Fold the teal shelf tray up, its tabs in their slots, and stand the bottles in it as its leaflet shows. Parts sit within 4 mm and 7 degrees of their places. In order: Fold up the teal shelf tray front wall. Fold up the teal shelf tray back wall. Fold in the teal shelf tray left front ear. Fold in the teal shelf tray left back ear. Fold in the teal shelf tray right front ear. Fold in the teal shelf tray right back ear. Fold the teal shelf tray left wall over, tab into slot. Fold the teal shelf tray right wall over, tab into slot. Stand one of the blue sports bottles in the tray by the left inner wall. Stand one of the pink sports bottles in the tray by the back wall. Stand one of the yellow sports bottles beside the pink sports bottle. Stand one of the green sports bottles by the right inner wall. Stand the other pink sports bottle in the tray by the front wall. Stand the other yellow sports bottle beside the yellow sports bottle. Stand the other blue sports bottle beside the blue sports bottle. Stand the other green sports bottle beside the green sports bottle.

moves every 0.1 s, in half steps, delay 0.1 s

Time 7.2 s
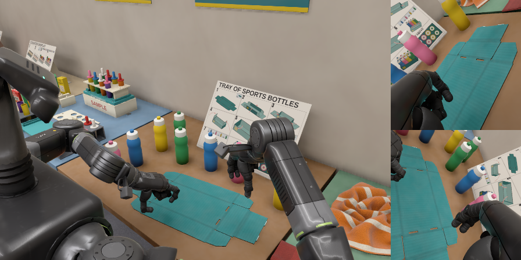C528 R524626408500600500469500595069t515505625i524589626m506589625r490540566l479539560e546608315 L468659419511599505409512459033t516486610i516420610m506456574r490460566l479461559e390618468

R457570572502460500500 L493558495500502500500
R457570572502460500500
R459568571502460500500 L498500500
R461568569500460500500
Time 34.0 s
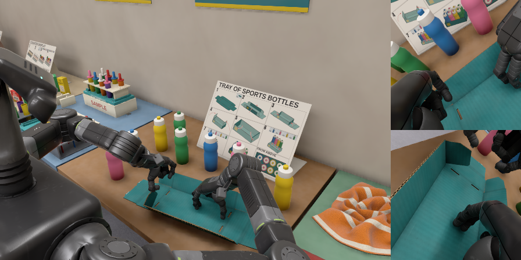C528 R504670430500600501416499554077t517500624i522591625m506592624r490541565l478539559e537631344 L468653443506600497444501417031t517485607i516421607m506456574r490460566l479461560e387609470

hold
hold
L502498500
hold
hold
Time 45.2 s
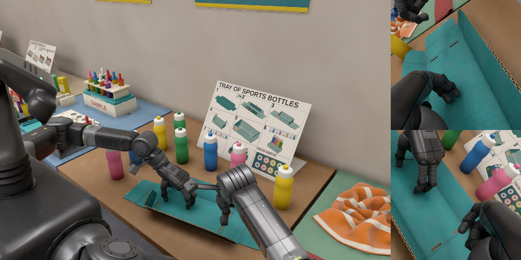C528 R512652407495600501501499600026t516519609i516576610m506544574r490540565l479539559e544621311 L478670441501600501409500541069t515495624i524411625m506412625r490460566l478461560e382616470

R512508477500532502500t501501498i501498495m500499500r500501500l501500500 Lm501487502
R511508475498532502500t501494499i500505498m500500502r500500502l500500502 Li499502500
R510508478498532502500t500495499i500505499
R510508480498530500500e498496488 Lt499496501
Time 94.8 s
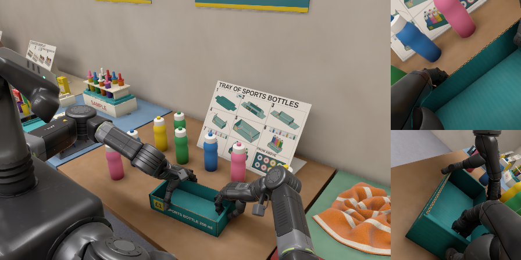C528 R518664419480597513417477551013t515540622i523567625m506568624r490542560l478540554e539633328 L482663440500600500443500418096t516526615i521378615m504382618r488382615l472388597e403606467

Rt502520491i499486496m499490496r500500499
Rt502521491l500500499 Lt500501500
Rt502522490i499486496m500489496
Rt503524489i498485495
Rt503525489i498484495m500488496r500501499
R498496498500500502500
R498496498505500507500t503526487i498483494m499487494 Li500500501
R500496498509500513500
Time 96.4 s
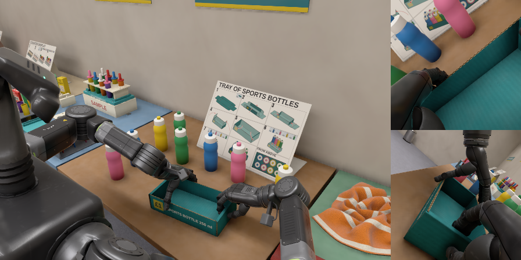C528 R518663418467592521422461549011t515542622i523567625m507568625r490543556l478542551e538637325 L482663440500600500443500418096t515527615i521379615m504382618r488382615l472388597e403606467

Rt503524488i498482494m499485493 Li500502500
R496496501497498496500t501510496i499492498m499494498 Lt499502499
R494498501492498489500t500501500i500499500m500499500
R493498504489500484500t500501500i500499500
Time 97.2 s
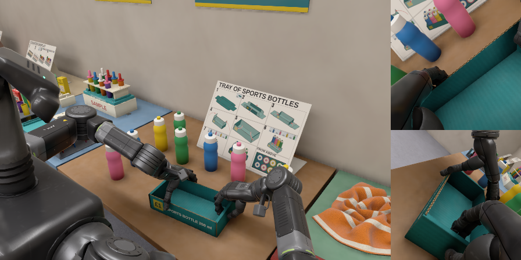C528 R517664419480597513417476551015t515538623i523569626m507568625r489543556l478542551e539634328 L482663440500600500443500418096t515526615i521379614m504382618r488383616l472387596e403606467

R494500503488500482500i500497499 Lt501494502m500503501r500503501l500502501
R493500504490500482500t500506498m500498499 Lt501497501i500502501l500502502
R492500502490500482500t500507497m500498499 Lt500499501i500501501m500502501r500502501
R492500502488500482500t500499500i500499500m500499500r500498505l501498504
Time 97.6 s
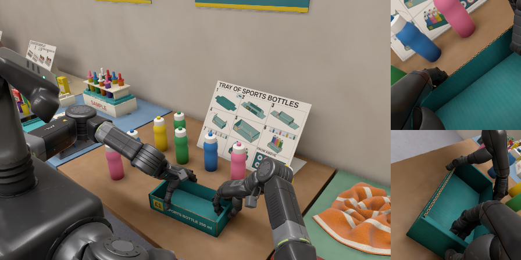C528 R517664419490599506416489552015t515538623i523568625m507568625r489543556l478542551e540631331 L482663440500600500443500418096t515523616i521381615m504383618r488383616l472389597e403606467

R492502502488500482500t501501500i500498500r501497509l501497508 Lt500501500m500501501
R494502501488500482500t501506498i500496499m499497499r500498505l501498505 Lt500501499i500501500
R494502501488500482500t502511497i500495499m499495499r500500499l500501499e502482522
R494504501488500482500m500496499l501500497 Lm500501500
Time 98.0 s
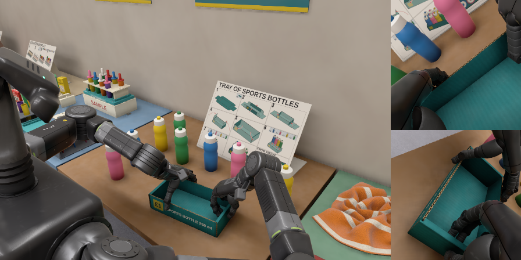C528 R516664419505600497415506553016t515536624i523567625m506567625r490540564l479539558e540628335 L482663440500600500443500418096t515524616i521380615m504383619r488384616l472390598e403606467

R494504501488500482500r500500497l501501498
R496504501491500485500t501510497i499497500m500497500r500501497l500501498 Lt499500500
Rt501509497i499498500m500498500l500500498
Rt500508497i500499500m500499500r500501497l500500498 Li501500500
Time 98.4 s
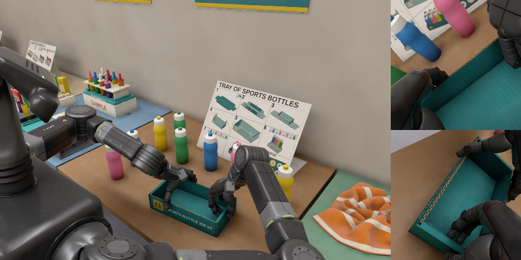C528 R516664420516598491416518552016t515535624i524566625m506567624r490541560l479540555e540625340 L482663440500600500443500418096t516524616i521380615m504383619r488384616l472390598e403606467

Rt500507498i500500499m500499500l500501498
Rt500509497i500499500r500501499l500501499
Rt502521492i499494498m500493498r500500501l500500501
Rt504533484i498487496m499487495 Li500501501
Rt505538479i498483495m499483494r500501500l501500500
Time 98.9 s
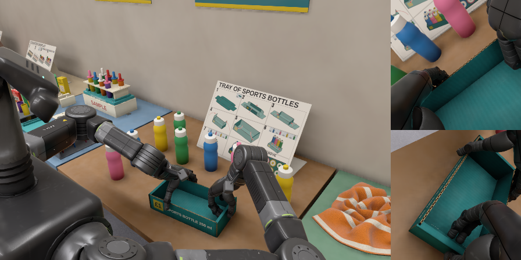C528 R516664420517598490417520552017t515535624i523566625m507567624r490542557l478541552e540625340 L482663440500600500443500418096t515524616i522380615m504383619r488384616l472390598e403606467

Rt505538479r500501499l500501499
Rr500501498l500501498 Li499500500
Ri498486495
hold
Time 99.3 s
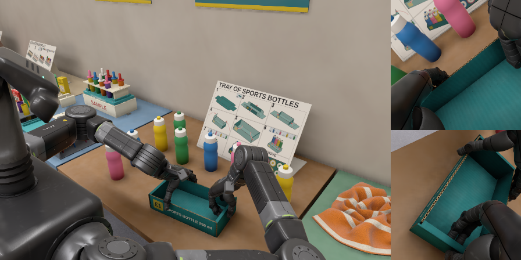C528 R516664419517598490417520552009t515539623i523563624m506563624r490543557l478542552e540625340 L482663440500600500443500418096t515524616i521380615m504383619r487384616l472390598e403606467

Rt505531482i498486495m499487495
R498498498504500507500
R500496498509500515500
R501496496512500520500
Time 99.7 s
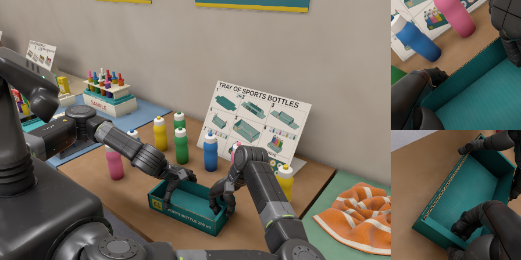C528 R516664419516598491416518552004t515542622i522561624m506561624r490543556l478542551e540625339 L482663440500600500443500418096t514524616i520380615m504383619r487384617l472390598e403606467

R501496496514500520500
R504496497514500520500
R504496497514500520500
R502496498512500520500t505529483i499484494m500486493
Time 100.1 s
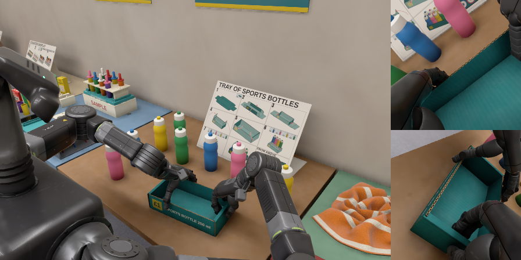C528 R517664419501600500415501553003t515544621i522562624m506562624r490543556l478542551e540628334 L482663440500600500443500418096t514524616i520380615m504383619r487384616l472390598e403606467

R501496496512500520500
R502496498512500520500
R502496498514500520500
R502496498509500515500t504528484m499485492
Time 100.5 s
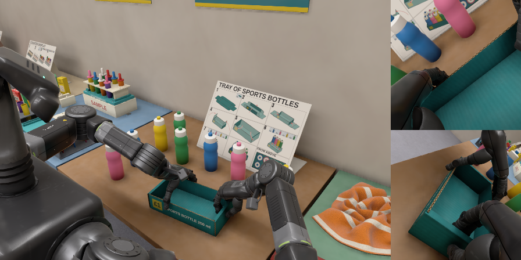C528 R517664419487599508416484552003t515545621i524563625m507563625r490543556l478542551e540632329 L482663440500600500443500418096t514524616i520380615m504383619r487384616l472390598e403606467

hold
Rt503526485i497482493m499484491
hold
Rt503525486i497484493m498485492
R494508501499500496500t502518492i498488496m498489495
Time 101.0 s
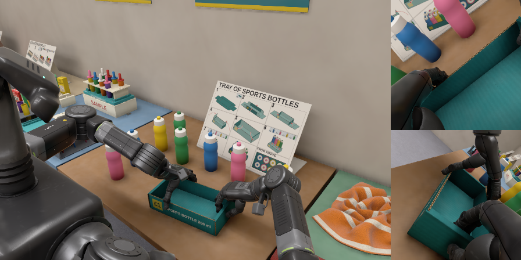C528 R517664419480597512417477551003t516546621i524563625m507563625r490543556l478542551e539633328 L482662440500600500443500418096t514524616i520379615m504383619r487384616l472390598e403606467

R494520501496500491500t501510496i499492497m499492496
R494526501t500505498i499494498m500494497
R494530501t500502500i499496499m500496498
R494536501496500499500t500500501i500497499m500497498
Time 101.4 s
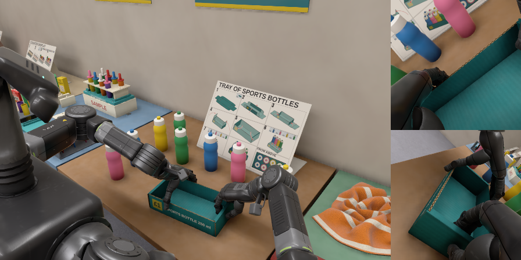C528 R517665419484598511417481552004t515545621i523564625m506564625r490543556l478542551e539633329 L482663440500600500443500418096t514524616i520379615m504382619r487384616l472390598e403606467

R496536499496500499500t501502500m500498500
R496536499t501503499i500499500m500499500
Rt501502499
Rm499500500
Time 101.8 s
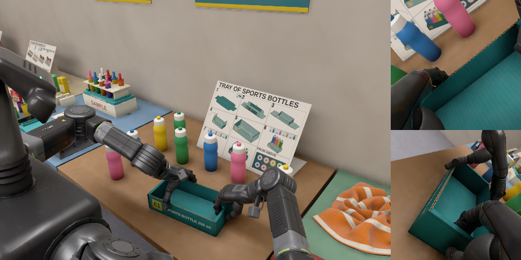C528 R517666419485598513416480551007t515541623i523563624m506563624r490543555l478542551e539634328 L481663440500600500443500418096t514524616i520379615m504382619r487383616l472390598e403606467

Rt500502500l501500501
Rt500502500i500501500m500501500r500500501l500500501 Lt501500500m500501500
R497526496t500501500i500501500m501500500 Lm500501500r500501500
R499516496t500500499r500501500l500500499e503494506 L500500502t500501500i500499500m500499500r500499500
R499506496487500498500t500499499i500501500m500501500r500501500l500500499 L500502502t500501499i500499499m500499499r500499499l500499499
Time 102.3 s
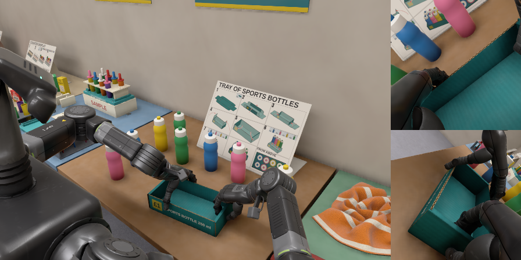C528 R517666419485598514416480551008t515540623i523563625m506563624r490543555l478542551e539634328 L481663440500600500443500418096t515524616i520379615m504382619r487383616l472390598e403606467

R497498496489500494500t500498500i500502500m500502500r499500500 Lt500502498i500498498m500498498r500498498l500498498
R496490499488500490500t500497500i500503500m500503500r500499500 L500502500t499503498i500497498m500497498r500497498l500498498
R494480501487500488500t500494500i500505500m500505500r500499501l500500501 L498500500t500506496i500495496m500494496r500495496l500495496
R496452501492500489500t500485501i500510500m500510500r500499504l501499504 L496474499t501511490i500493494m500489491r501490492l499491491
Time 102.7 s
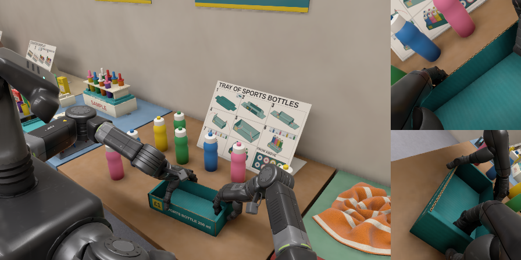C528 R517666419488599509416485552011t515539623i523565625m506565624r490543555l478542551e540632330 L482663440500600499443500418096t514525615i520378613m504381617r487382615l472388597e403606467

R498424498t500479502i500515501m500515501l501499503 L494438499t501509490r501492493l498488487
R501410494498510498500t500477502i500518501m500518501r500499507l501499504 L487414505500508500500t501505494r500492493
R504416489498520498500t500479501i500518501m500518501r500499504l500500503 L471412510500518500500t501501499i501499499r500496496l498495493e456448515
R509428486498530498500t500486500i500511500m500511500l501499505 L458424516502526500500r500498498e431454520
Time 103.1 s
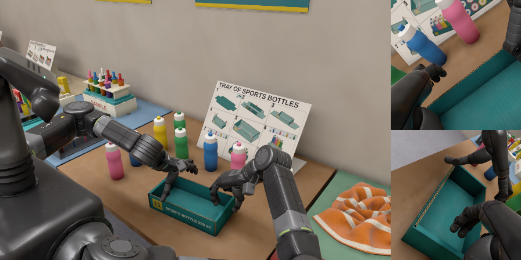C528 R517653419494600504417492555050t515517625i523582626m506582625r490541560l478541554e542626332 L481653441500600500441500419096t514536605i520370607m504370608r488371606l470377586e402601468

R511438486497534496500i500503500m500503500r500500502l501498503 L449434520502530498500e414466519
R511448486495536497500l501499502 L451448520500530500500
R511452486495538497500r500500502l500500501 L457456519500526500500
R513450485498538498500r500500502 L474472511500518500500
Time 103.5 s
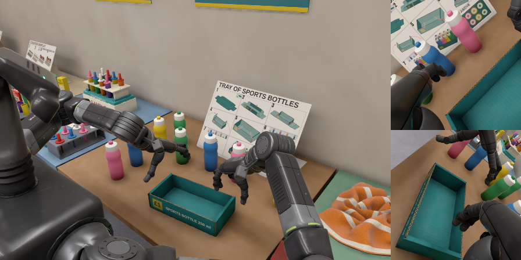C528 R520640416497600503431496572073t515503625i523592626m506591625r490541564l479539559e544619327 L472639444501600500426501432096t515536606i521370607m504369608r487369604l470377586e386594471

R513450483498538498500 L489488504
R511454484497534496500 L498498498
R509462486495530497500e505470485
R507474493498518498500
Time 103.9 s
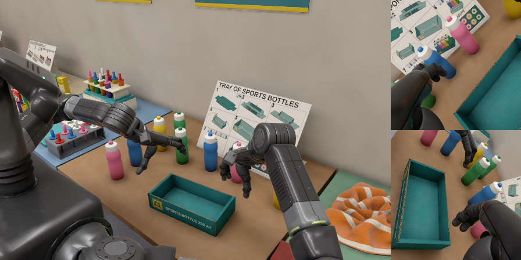C528 R523630413499600502453498588073t515503625i523591626m506591626r490541566l479539560e546614322 L469636446501600500421501439096t515536606i521370607m504369608r487369604l470377586e380593471

R502488498500508500500
hold
hold
R498498498
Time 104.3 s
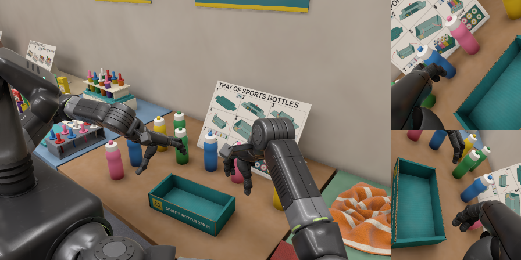C528 R524627412500600501461499592073t515503625i523591626m506591626r490541566l479539560e546611321 L469636446501600500421501438096t515536606i521370607m504369608r487369604l470377586e380593471

hold
Ll499498498
R498498498
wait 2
Lt500500501i500501501
Lt500497504i500505505m501503502r500505503
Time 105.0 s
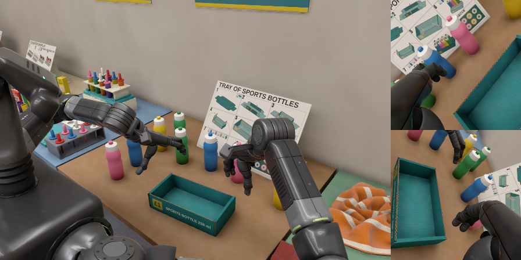C528 R524627411500600501461499592073t515503625i523591626m506591626r490541566l479539560e546611320 L469636446501600500421501438096t515536606i521370607m504369608r487369604l469375584e380593471

Lt503490510i501512511m501510509r499533511l501515513
Lt500482514i502518514m502516513r501576494l506552521
Lt499481512i502516510m502516512r502579466l509579496
Lt500486507i501513507m501515509r502549456l507564464
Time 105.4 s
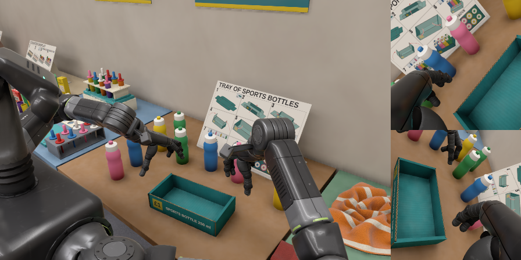C528 R524627411500600501461499592073t515503625i523591626m506591626r490541566l479539560e546611320 L469636446501600500421501438096t516523619i523384620m505382619r488431609l473413604e380593471

Lt500493503r501513471l504531460
Lr501502488l501505478
Ll500500492
Lr501501497l500499497 B503501500
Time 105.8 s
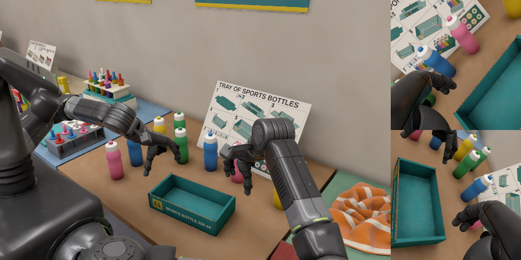C528 R524627411500600501461499592073t515503625i523591626m506591626r490541566l479539560e546611320 L469636446501600500421501438096t516513623i523394624m506393626r490459569l478461563e380593471

Lr500500498l501500498 B512507500
B525515500
Lr500500499 B536521500
B539522500
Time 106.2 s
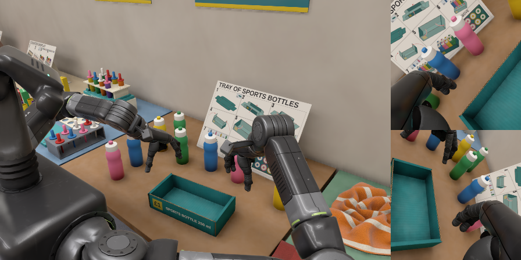C528 R525626417500600502461498592073t515503625i523591626m506591626r490541566l479539560e547611326 L470635452501600501421501438096t515512623i523394624m506393626r490460566l479461560e381593477

R502502508 B532517500
B518510500
hold
hold
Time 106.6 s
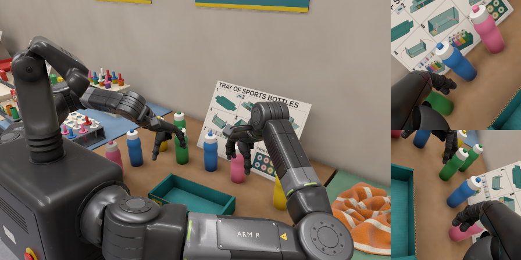C528 R527628434500600500461500592073t515503625i523591626m506591626r490541566l479539560e549611341 L472637468500600499421500438096t515512623i523394624m506393626r490460566l479461560e383593491

hold
hold
hold
hold
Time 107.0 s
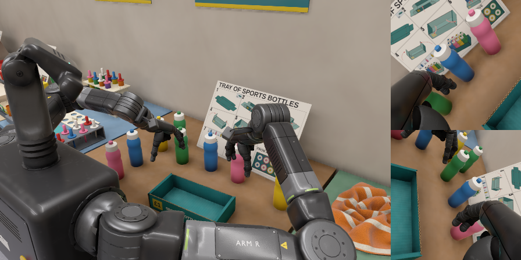C528 R527627431500600501461499592073t515503625i523591626m506591626r490541566l479539560e549611340 L472636465501600501421501438096t515512623i523394624m506393626r490460566l479461560e383593491

hold
hold
hold
hold
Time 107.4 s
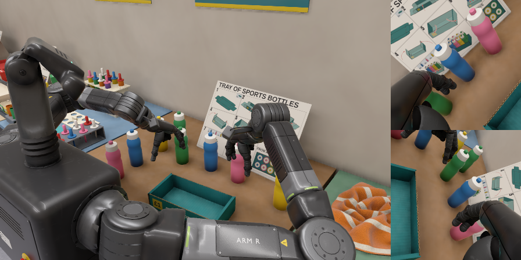C528 R527627431500600501461499592073t515503625i523591626m506591626r490541566l479539560e549611340 L472636466501600500421501438096t515512623i523394624m506393626r490460566l479461560e383593491

R524498506500510500500 L478494523500504500500t500496501i500508501m500504500
R551498508500522500500 L456488545500508500500t500491501i500513501m500510499
R567498509500530500500 L439484561500512500500t499489501i500513501m500511500
R571498510500532500500 L432484566500514500500t499494500i500505500m500511500
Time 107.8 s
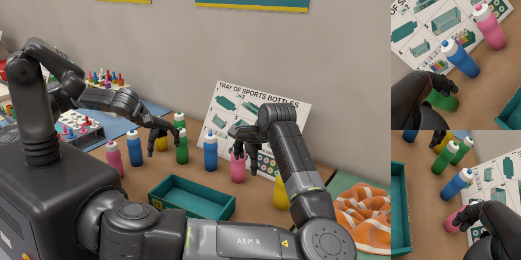C528 R534627433499600501470499595073t515503625i523591626m506591626r490541566l479539560e549611340 L466635472501600500419501441087t516505624i523405625m506401625r490460566l479461560e376593491

R578498511498534498500 L428482571500514500500t500495500i500503500m500505500
R580498511498534498500 L431482573500514500500m500501500
R578498511500532498500 L432482570500512500500t500487501i500507500m500505500r500500498l500499498e411500473
R578500511500532500500 L432482570500512500500t500497500i500501500m500502500r499500500l500499500
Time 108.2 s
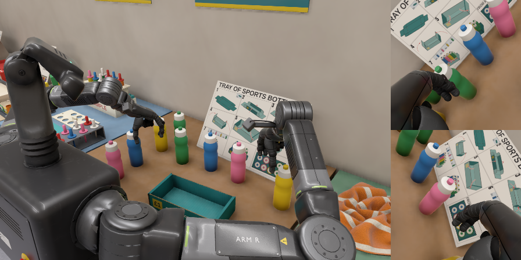C528 R550627435500600500494500600073t515503625i523591626m506591626r490541566l479539560e549610340 L452631486501600500413501450075t515499624i523410625m506408625r490460566l479461560e355595487

R565498508500528500500 L432482568500514500500t500501500i500498500r500500501l500500501
R550498506500522498500 L434484568500514500500r500500501
R525496503 L444486556500510502500
R508498500502504498500 L457488541500508502500
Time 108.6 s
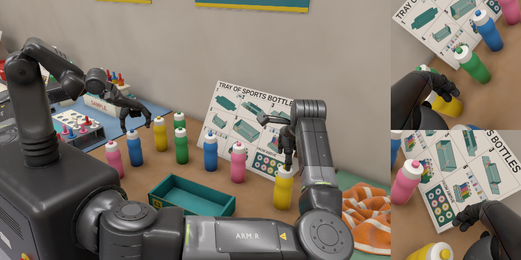C528 R563627438500600500512501599073t515503625i523591626m506591626r490541566l479539560e549609343 L438628501501600500409501458072t515497625i523410625m506410625r490460566l479461560e340596481

R500498498 L476492523
L491496506500502500500
R500498498500500500500
R500498498
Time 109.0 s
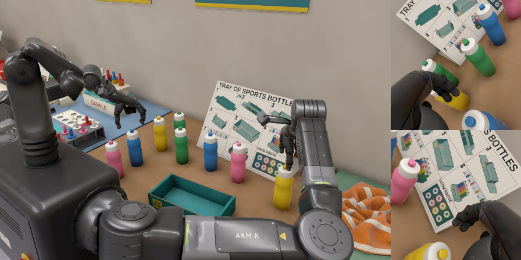C528 R563627438500600500513500599073t515503625i523591626m506591626r490541566l479539560e549609343 L433627505500600500408500461072t515497625i523409625m506410625r490460566l479461560e337596479

hold
hold
L502508498t500496500i500505500m500506500
L504520497t500490500i500511500m500511500
L502532498t500489500i500512500m500512500
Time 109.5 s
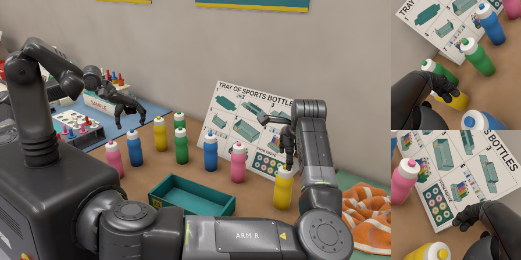C528 R563627438500600500512500599073t515503625i523591626m506591626r490541566l479539560e549609343 L434629505500600500408500461067t515495625i523412625m506413625r490460566l479461560e337596479

L500540498t500490500i500512500m500512500
L498538498t500491500i500512500m500512500
L499530496t500491500i500505500m501505500
L500518498t500491500i500505500m501505500
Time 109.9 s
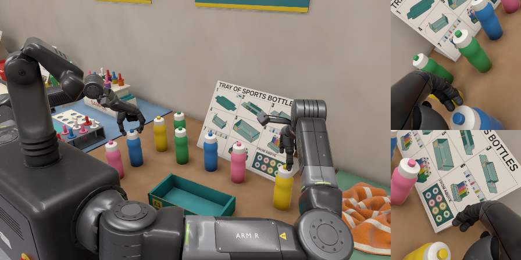C528 R563627438500600500512500599073t515503625i523591626m506591626r490541566l479539560e549609343 L434636505500600500408500461041t515483625i523427626m506427625r490460566l479461560e336598479

L500510498t501488497i499507498m500506498r500500499l500500499
L500506498t502474492i499515496m499514495r500500497l501500497
Lt504465487i498519494m499518492
Lt504466488i498517495m499516493r500500497l501499497
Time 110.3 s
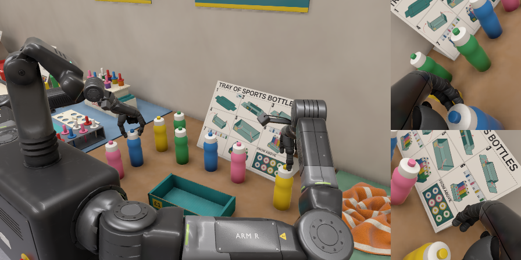C528 R563627438500600500513500599073t515503625i523591626m506591626r490541566l479539560e549609343 L434638505500600500408500461035t515480624i524430625m506431625r490460564l479461558e336599478

L498502498t504464488i498520495m499518494r500500497l501500497
Lt504465489i498519495r500500497l500500498
Lt503467489m500517494r500500497l500500498
L499496496t503472492i498515496m500514495r500500497l500500498
L504464491500502500500t502476494i498513497m500512496l500499498
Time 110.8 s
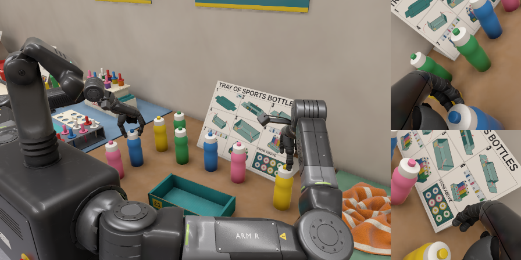C528 R563627438500600500513500599073t515503625i523591626m506591626r490541566l479539560e549609343 L434638505500600500408500461034t515480624i524431625m505431625r490460560l479460554e336599478

L514430479500506500500t502478495i498512497m500511497r500499498l500499498e518478511
L532418457500508500500t502480496i498511498m500510497e534470518
L548428435500508500500t502481496i499510498m500509497r500499499l500499499e547472523
L562446421500508500500t502482496i499509498r500499499l500499499e558474527
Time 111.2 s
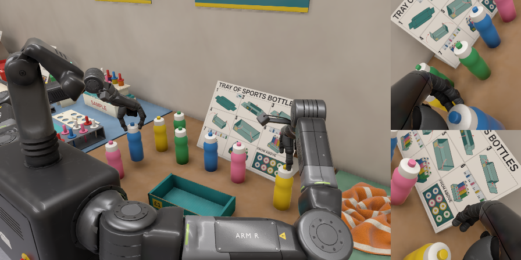C528 R563627438500600500512500599073t515503625i523591626m506591626r490541566l479539560e549609343 L437628501500600500407500464035t515481624i524431626m506431625r490459558l478459552e339596480

L565464418500508502500m500508497e567474528
L567476415500508502500t502480496i498510498m500509497r499499499
L567482414500508500500t502478495i498511497m500510496r499499499
L566492412500508498500t502477495
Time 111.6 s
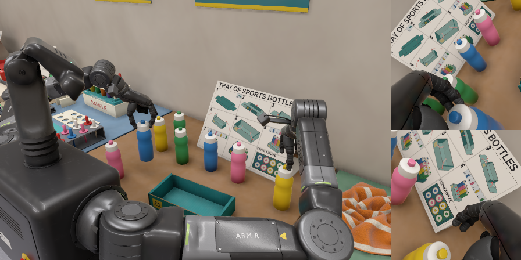C528 R563627438500600500513500599073t515503625i523591626m506591626r490541566l479539560e549609343 L451619484499600500405500469035t515481624i524431626m506431625r490458557l478458551e353590486

L569498413500508498500r500499499
L569502413500508500500i499512497e596476510
L567502415500508500500t502476494m500511496
L558502423500506498500
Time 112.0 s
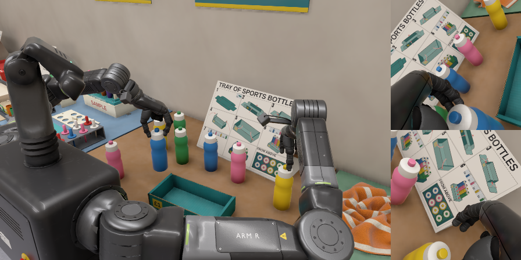C528 R563627438500600500513500599073t515503625i523591626m506591626r490541566l479539560e549609343 L464619469500600500403500474035t515481624i523431626m506432625r490457556l478458551e371586490

L547500438500504498500
L524500465
L506498487500502500500
hold
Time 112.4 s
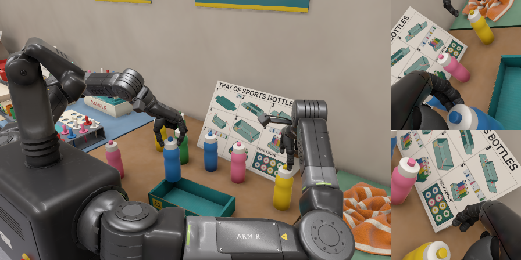C528 R563627437500600500512500599073t515503625i523591626m506591626r490541566l479539560e549609343 L476619454500600500402500478035t515481624i524431626m506432625r490457556l478458551e386584490

hold
L498498500
hold
L500500500
L502506500
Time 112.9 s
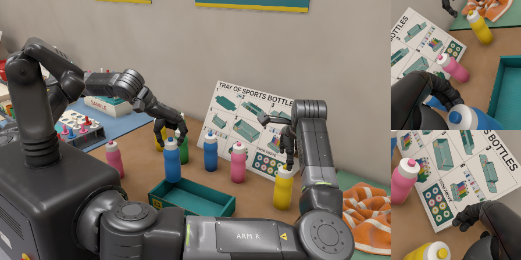C528 R563627438500600500512500599073t515503625i523591626m506591626r490541566l479539560e549609343 L477620454500600500402500478035t515481624i524431626m506432625r490457556l478458551e386584490

L502518500
L500532498
L498546498
L496558501e497530505
